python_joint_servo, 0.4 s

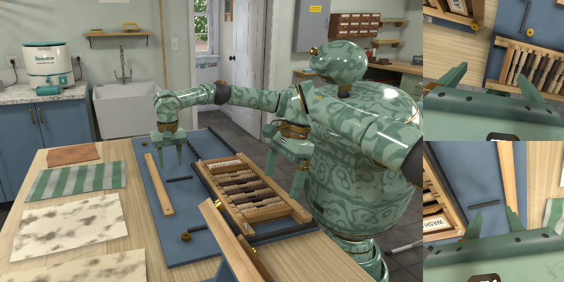R joints 115 29 -97 69 -117 113 -88, 626 -210 962, 0 -1 -100, 100 0 0, 50. L joints 128 45 -85 126 144 -117 122, 422 162 1043, 21 0 -98, 0 -100 0, 110. Torso joints 222. Base. Camera 803 748 1420, -30 -88 -37, -94 33 -1
right.servo_j([2.008, 0.507, -1.695, 1.198, -2.050, 1.980, -1.533])
right.gripper.move(0.050)
left.servo_j([2.228, 0.785, -1.492, 2.207, 2.520, -2.049, 2.126])
left.gripper.move(0.110)
torso.move(0.222)
base.move(0.000, 0.000, 0.000)

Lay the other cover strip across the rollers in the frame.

right.servo_j([1.959, 0.382, -1.734, 0.846, -2.034, 1.932, -1.740])
